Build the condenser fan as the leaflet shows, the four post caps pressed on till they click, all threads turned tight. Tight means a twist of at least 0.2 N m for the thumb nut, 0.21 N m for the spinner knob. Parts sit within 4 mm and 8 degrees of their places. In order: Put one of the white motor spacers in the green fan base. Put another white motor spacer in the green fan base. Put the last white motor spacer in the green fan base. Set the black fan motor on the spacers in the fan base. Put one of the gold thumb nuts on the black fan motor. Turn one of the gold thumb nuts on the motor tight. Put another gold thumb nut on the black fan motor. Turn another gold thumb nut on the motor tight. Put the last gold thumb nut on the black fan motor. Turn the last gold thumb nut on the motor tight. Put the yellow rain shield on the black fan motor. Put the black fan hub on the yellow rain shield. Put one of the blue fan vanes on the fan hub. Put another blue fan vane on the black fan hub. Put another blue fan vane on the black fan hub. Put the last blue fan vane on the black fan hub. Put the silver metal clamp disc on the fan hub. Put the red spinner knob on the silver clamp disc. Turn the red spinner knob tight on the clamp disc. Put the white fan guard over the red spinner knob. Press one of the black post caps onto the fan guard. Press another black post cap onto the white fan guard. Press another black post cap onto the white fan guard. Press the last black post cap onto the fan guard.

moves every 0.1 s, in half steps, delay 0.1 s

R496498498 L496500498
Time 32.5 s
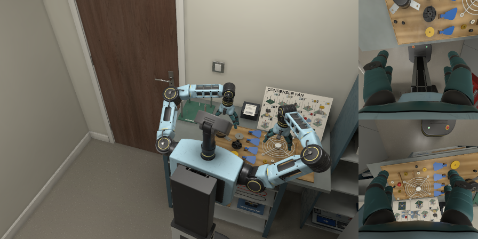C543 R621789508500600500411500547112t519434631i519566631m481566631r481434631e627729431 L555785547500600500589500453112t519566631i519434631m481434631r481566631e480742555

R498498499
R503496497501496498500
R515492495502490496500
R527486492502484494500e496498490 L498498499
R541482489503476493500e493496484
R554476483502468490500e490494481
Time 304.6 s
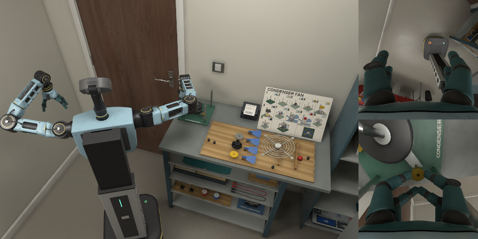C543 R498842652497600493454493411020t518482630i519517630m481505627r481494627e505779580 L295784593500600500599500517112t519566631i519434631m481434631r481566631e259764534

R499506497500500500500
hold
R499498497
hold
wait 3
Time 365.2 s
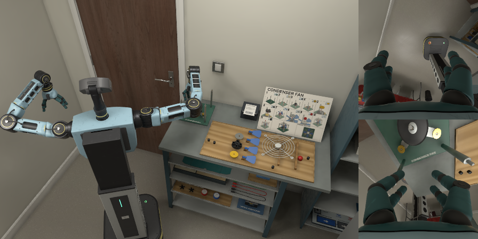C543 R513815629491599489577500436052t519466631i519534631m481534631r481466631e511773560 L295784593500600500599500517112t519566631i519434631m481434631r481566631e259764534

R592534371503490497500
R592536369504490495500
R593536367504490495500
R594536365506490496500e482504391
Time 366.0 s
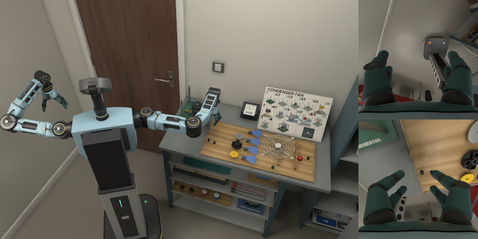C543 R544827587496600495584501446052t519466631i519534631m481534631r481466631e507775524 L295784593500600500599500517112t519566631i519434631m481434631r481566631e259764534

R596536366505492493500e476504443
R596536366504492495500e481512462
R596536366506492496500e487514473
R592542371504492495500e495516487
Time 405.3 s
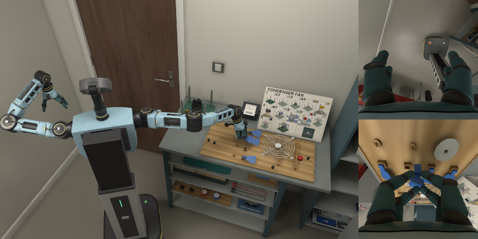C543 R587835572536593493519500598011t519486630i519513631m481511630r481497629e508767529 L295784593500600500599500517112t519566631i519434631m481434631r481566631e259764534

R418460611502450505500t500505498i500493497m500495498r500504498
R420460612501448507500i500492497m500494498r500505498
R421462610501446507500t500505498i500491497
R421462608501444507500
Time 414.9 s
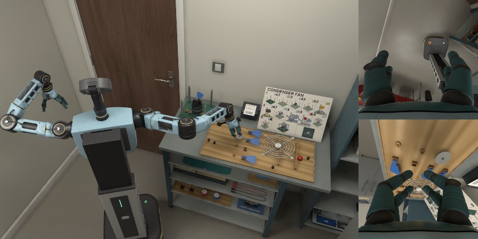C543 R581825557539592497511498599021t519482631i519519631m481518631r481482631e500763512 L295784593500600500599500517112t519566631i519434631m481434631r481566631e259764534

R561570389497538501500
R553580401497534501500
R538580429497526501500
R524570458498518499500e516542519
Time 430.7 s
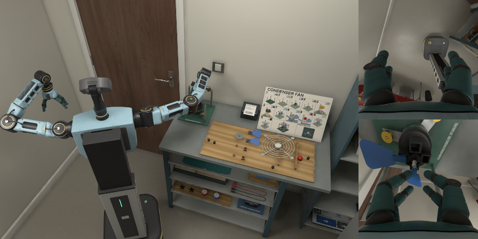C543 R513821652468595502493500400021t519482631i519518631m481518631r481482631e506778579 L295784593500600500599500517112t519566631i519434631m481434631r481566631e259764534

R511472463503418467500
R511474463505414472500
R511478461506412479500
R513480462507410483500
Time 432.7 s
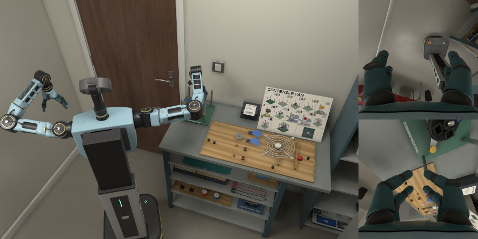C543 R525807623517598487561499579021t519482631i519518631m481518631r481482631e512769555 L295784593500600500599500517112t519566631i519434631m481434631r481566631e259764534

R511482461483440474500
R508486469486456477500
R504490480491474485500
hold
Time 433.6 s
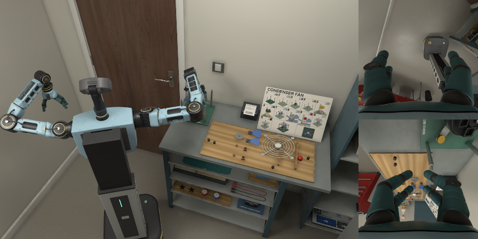C543 R527804617535593486534501594021t519482631i519518631m481518631r481482631e512767549 L295785593500600500599500517112t519566631i519434631m481434631r481566631e259764534

B495490500
B490480500
B485469501
B481460501
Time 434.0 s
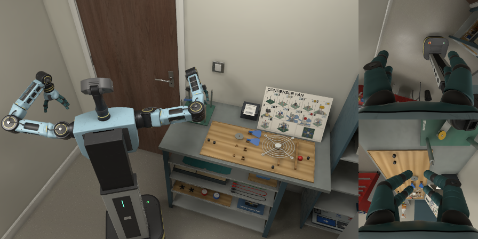C543 R534804615536592486534500594021t519482631i519518631m481518631r481482631e520767547 L301785590501600500599500517112t519566631i519434631m481434631r481566631e267764532

B478451500
B475446500
B472442501
B471440501
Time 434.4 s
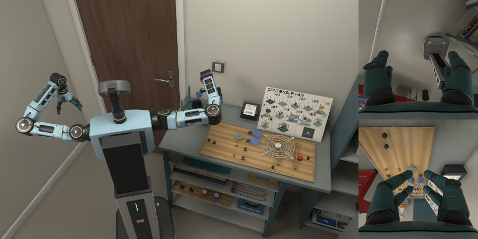C543 R559804609535593486534501594021t519482631i519518631m481518631r481482631e543767541 L326785584500600500599500517112t519566631i519434631m481434631r481566631e291764525

B472440500
B473443500
R500500500 B475447500
B478453501
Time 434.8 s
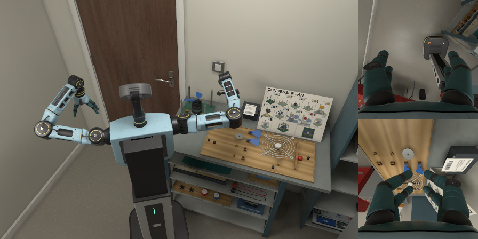C543 R586805601535593487534501594021t519482631i519518631m481518631r481482631e569767534 L353784576500600500599500517112t519566631i519434631m481434631r481566631e317764518

B482461501
B486470500
B491480500
hold
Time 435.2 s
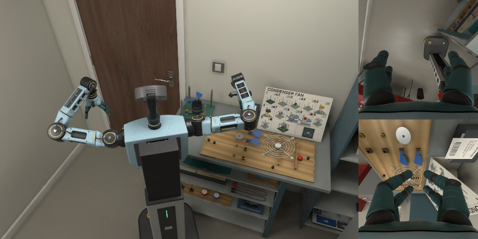C543 R600805598535593487534501594021t519482631i519518631m481518631r481482631e584767530 L367784572500600500599500517112t519566631i519434631m481434631r481566631e332764513

hold
hold
hold
hold
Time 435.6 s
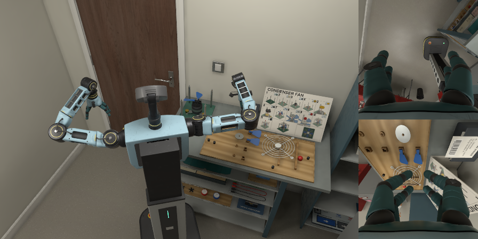C543 R599804598536592487534501594021t519482631i519518631m481518631r481482631e584767530 L366785572500600500598500517112t519566631i519434631m481434631r481566631e332764514

hold
hold
hold
hold
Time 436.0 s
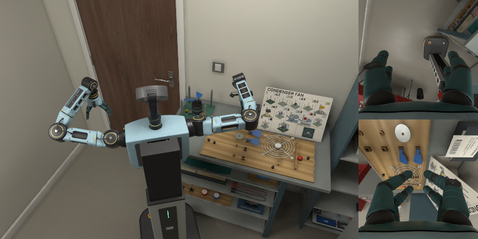C543 R600804598535593487534501594021t519482631i519518631m481518631r481482631e584767530 L367784572500600500599500517112t519566631i519434631m481434631r481566631e332764514

hold
hold
hold
R506516496
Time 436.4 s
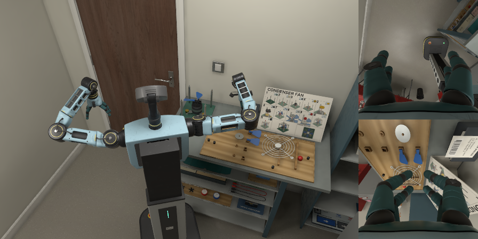C543 R600804598535593487534501594021t519482631i519518631m481518631r481482631e584767530 L367784572500600500599500517112t519566631i519434631m481434631r481566631e332764514

R511536494e498486488
R520568489
R528592485
R535614482
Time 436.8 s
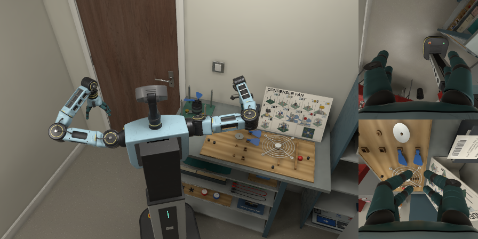C543 R603814597535592486534501594020t519482631i519518631m481518631r481482631e584765528 L367785572500600500599500517112t519566631i519434631m481434631r481566631e332764513

R539624479
R539626479
R536618480
R530598484504500500500
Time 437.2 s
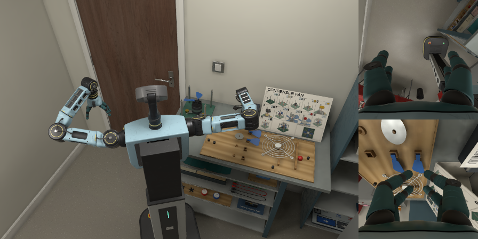C543 R609834594535592486534501594020t519482631i519518631m481518631r481482631e584764528 L367784572500600500599500517112t519566631i519434631m481434631r481566631e332764513

R522572488
R512542492
R504520495
hold
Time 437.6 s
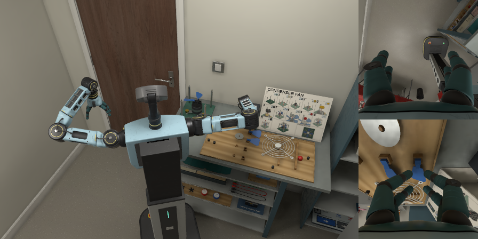C543 R612844593535593487534500594020t519482631i519518631m481518631r481482631e584765529 L367784572500600500599500517112t519566631i519434631m481434631r481566631e332764513

R501500498
hold
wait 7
R497512497
R497526497498500499500
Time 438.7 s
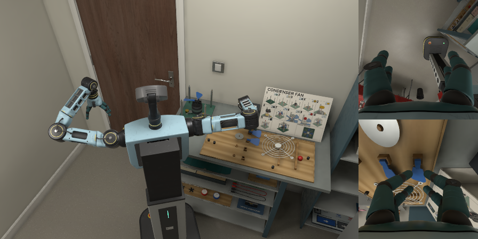C543 R612844593535593488534499594020t519482631i519518631m481518631r481482631e584765529 L367784572500600500599500517112t519566631i519434631m481434631r481566631e332764513

R497536497
R498540499
R498534499
R499526497
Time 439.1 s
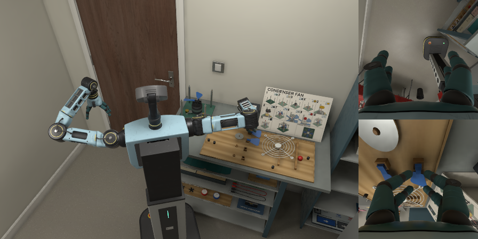C543 R612850593536592487534500594020t519482631i519518631m481518631r481482631e584766532 L367785572500600500599500517112t519566631i519434631m481434631r481566631e332764513

hold
hold
hold
Rt500504500i500496500m500495500r500505500
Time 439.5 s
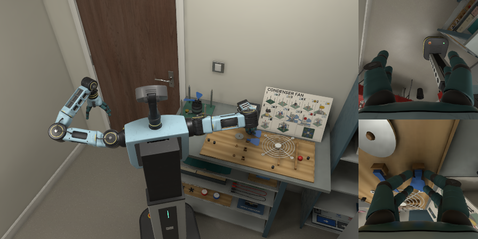C543 R612853593536592487534500594020t519482631i519518631m481518631r481482631e584767532 L367784572500600500599500517112t519566631i519434631m481434631r481566631e332764513

hold
Rt500504500i500496500m500495500
Ri500501500m500499500r500505500
Rt500499500i500501500r500505500
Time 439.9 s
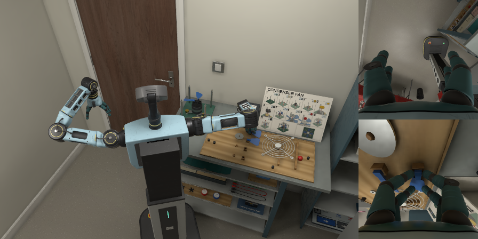C543 R612852593536592487534500594015t519485631i519516631m481515631r481486631e584767532 L367785572500600500599500517112t519566631i519434631m481434631r481566631e332764513

hold
Rr500505500
Rr500505500
hold
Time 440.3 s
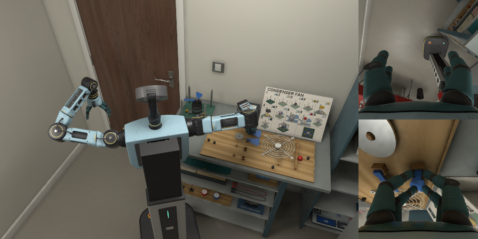C543 R612853593536592487534500594017t519484631i519517631m481515631r481492631e584767532 L367785572500600500599500517112t519566631i519434631m481434631r481566631e332764513

Rt500501500i500498500m500498500r500501500
Rt500506498i500491497m500490497r500506497
hold
R499500497
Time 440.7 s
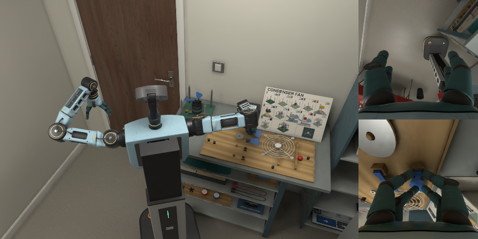C543 R612852593536592487534500594011t519486630i519513630m481514631r481497629e584767532 L367785572500600500599500517112t519566631i519434631m481434631r481566631e332764513

Rr500503498
Rt500505498i500494497m500491496r500503498
Rt500506498i500492497m500490496r500504498
Ri500491497m500488495r500505498
R499498497t500507497i500490496m500487494r500505497
R499494497t500508497i500489496m500486494r500506497e501506498
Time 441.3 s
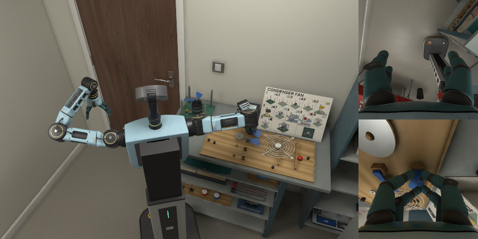C543 R612852593536592487534500594010t519486630i519512630m481513631r481500627e584767532 L367785572500600500599500517112t519566631i519434631m481434631r481566631e332764513

R500486496t500509496i500488495m500485493r500507496e500504494
R500480496t500510496i500487494m500484493r500507496
R500472496t500508497i500489495m500486494r500505497
R497466497t500507497i500491496m500488495r500504498
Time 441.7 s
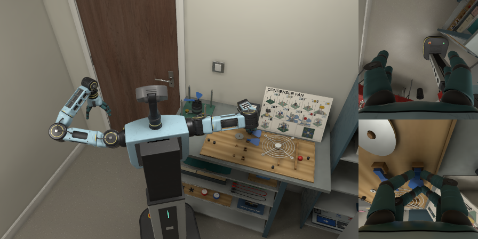C543 R612851593536592487534500594009t519486630i519511630m481512630r481501627e584767531 L367784572500600500599500517112t519566631i519434631m481434631r481566631e332764514

R497460497i500492497m500489496r500503499
R496458498t499506498i500493497m500491496r500503499
R500460500t499505498
R500464500i500493497m500492497r500503499
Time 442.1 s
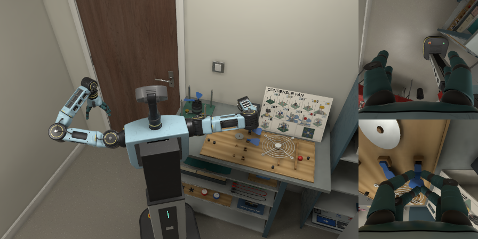C543 R612844593536592487534500594010t518487630i519512630m481511630r481499628e584765529 L367784572500600500599500517112t519566631i519434631m481434631r481566631e332764514

R501474498t500504499m500493497
R499484497
Ri500493497r500503498
Rt500505498m500492497r500504498
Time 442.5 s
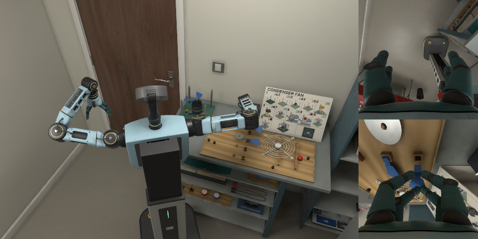C543 R612841593536592487534500594010t518486630i519512630m481511630r481498628e584765528 L367784572500600500599500517112t519566631i519434631m481434631r481566631e332764514

hold
hold
R481492510
R459484526501500503500
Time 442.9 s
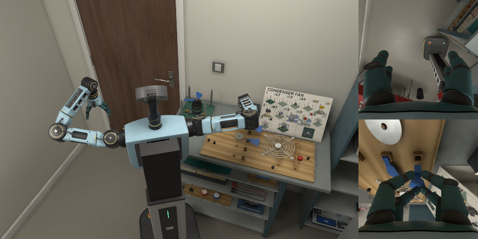C543 R611841593536592487534500594010t518487630i519513630m481510630r481498628e584765528 L367784572500600500599500517112t519566631i519434631m481434631r481566631e332764514

R426474550503500503500
R401464568502500505500
R383458580504498506500
R375454585503498508500
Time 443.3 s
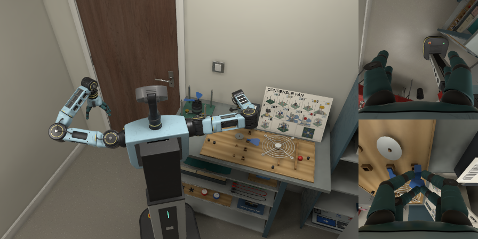C543 R597835603533593488534500594010t518487630i519513630m481510630r481498628e584768535 L367785572500600500599500517112t519566631i519434631m481434631r481566631e332764514

R369454587505498509500
R369452589505498509500
R366452590505498509500
R366452590504496510500e462544610
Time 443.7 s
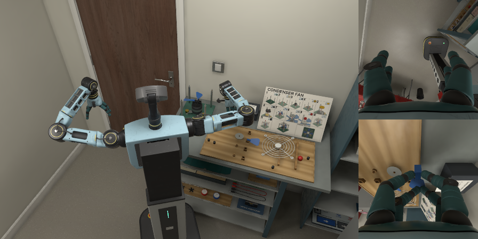C543 R576828618529595491533499594010t518487630i519513630m481510630r481498628e582776550 L367784572500600500599500517112t519566631i519434631m481434631r481566631e332764514

R366454590504496510500e449536613
R366456590504496510500e439524613
R366462590505498509500
R367468588505498509500e419502608
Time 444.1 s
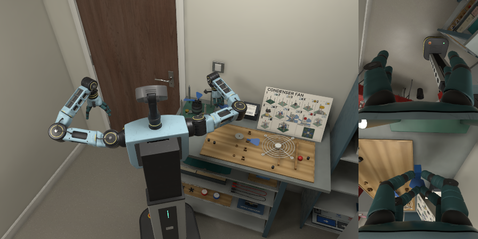C543 R554821634524597493531499595010t518487630i519513630m481510630r481498628e572781569 L367785572500600500599500517112t519566631i519434631m481434631r481566631e332764513

R372480586506498507500e414490599
R381494579506498507500e415484586
R409514560
R441528539t500504499i499492497m500493497
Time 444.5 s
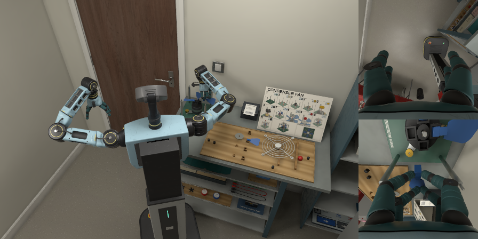C543 R534819647520598495531499595010t518487630i519513630m481510630r481498628e559780583 L367785572500600500599500517112t519566631i519434631m481434631r481566631e332764513

R471526518
R491518507i499492497
Ri499493497
R501502498t500505498i499493497
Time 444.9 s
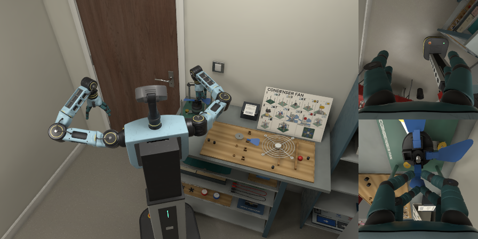C543 R530823650520598496531498595010t518486630i519513630m481510630r481498628e556780586 L367785572500600500599500517112t519566631i519434631m481434631r481566631e332764513

R501500498502498501500i499493497
Ri499493497
Ri498492498
Ri498492497
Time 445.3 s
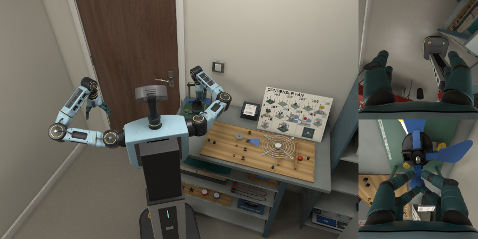C543 R530823650520598497530497595010t518487630i519513630m481510630r481498628e556781585 L367785572500600500599500517112t519566631i519434631m481434631r481566631e332764513

Ri498492497
Ri498492497
Ri498492497
R503500497i498492497
Ri498492497
Ri498492497
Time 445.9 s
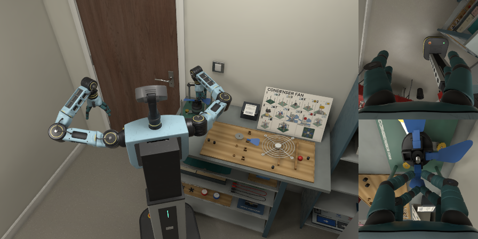C543 R530823650519598497530497595010t518487630i519513630m481510630r481498628e556781585 L367785572500600500599500517112t519566631i519434631m481434631r481566631e332764513

Ri498492497
Ri498492497
Ri498492497
Ri498492497
Ri498492497
Ri498492497
Rt501504499i498492497
Ri498492497
R501500498i498492497
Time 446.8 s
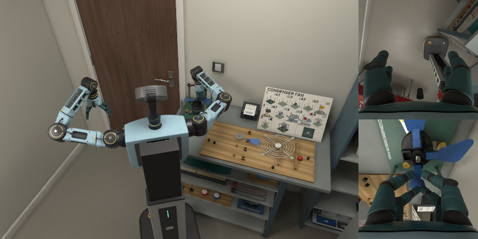C543 R530823650519598497530497595010t519487630i519513630m481510630r481498628e556781585 L367785572500600500599500517112t519566631i519434631m481434631r481566631e332764513

R500504500502494501500i498492497
R501510503502490501500t500505498i498492497
R502512501i498492497
R503512499i498492497
